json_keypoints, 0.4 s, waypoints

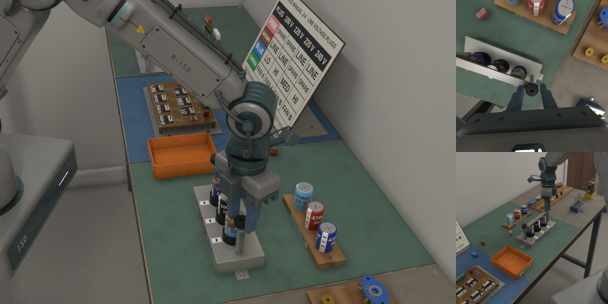R 582 -37 967, -1 1 -100, 74 -67 -1, 34. Base. Camera 620 -697 1592, -8 80 -59, 99 14 4
{"arm": {"points": [582.9, -37.7, 1087.2, 562.1, -18.5, 967.4, 602.2, -54.9, 966.9]}, "base": [0.0, 0.0, 0.000]}

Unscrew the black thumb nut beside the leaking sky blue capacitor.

{"arm": {"points": [583.1, -37.2, 1088.0, 574.1, -10.7, 968.2, 590.4, -62.4, 967.8]}, "base": [-0.2, 0.0, 0.000]}
